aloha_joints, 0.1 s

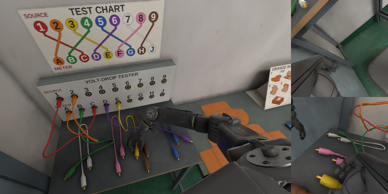R joints 34 38 -63 77 100 -59 -47, 402 -119 889, -44 16 -88, 35 94 0, 30, tips 12 18 104, 20 60 105, 5 60 105, -8 34 55, -18 32 50. L joints -52 5 0 114 0 -46 0, 123 222 793, -34 7 -94, -94 4 34, 81, tips 13 10 103, 18 -89 104, 3 -90 105, -11 -90 102, -24 -88 86. Torso joints 904. Base. Head -26 47. Camera 123 -35 1574, 61 -30 -73, -43 -90 0
[-0.905, 0.083, -0.001, 1.997, 0.002, -0.795, 0.006, 1.00, 0.013, 0.010, 0.103, 0.018, -0.089, 0.104, 0.003, -0.090, 0.105, -0.011, -0.090, 0.102, -0.024, -0.088, 0.086, 0.590, 0.660, -1.097, 1.336, 1.746, -1.036, -0.822, 0.37, 0.012, 0.018, 0.104, 0.020, 0.060, 0.105, 0.005, 0.060, 0.105, -0.008, 0.034, 0.055, -0.018, 0.032, 0.050, 0.904, 0.000, 0.000, 0.000, -0.449, 0.820]

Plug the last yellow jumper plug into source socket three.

[-0.905, 0.083, -0.001, 1.997, 0.002, -0.795, 0.006, 1.00, 0.013, 0.010, 0.103, 0.018, -0.089, 0.104, 0.003, -0.090, 0.105, -0.011, -0.090, 0.102, -0.024, -0.088, 0.086, 0.567, 0.646, -1.100, 1.317, 1.738, -1.015, -0.844, 0.37, 0.012, 0.017, 0.105, 0.020, 0.060, 0.105, 0.005, 0.060, 0.105, -0.008, 0.034, 0.055, -0.018, 0.032, 0.049, 0.904, 0.000, 0.000, 0.000, -0.448, 0.820]
